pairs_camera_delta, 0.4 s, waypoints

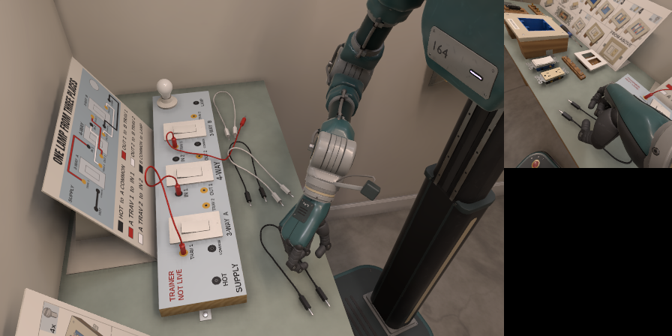R 118 187 812, 21 81 54, -77 48 -42, 13, tips 17 27 106, 17 67 108, 7 43 74, -10 40 66, -21 39 60. Base. Camera 787, 1 -69 -72

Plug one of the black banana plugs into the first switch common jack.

position x=+19 y=+37 z=+25 rotation rx=+1.8 ry=+5.0 rz=+11.1 grip=+1 thumb thumb_x=+0 thumb_y=+0 thumb_z=-1 index index_x=+0 index_y=+0 index_z=+0 middle middle_x=+0 middle_y=+0 middle_z=+0 ring ring_x=+0 ring_y=+0 ring_z=+0 little little_x=+0 little_y=+0 little_z=+0 | base forward=+0 left=+0 turn_left=+0.0
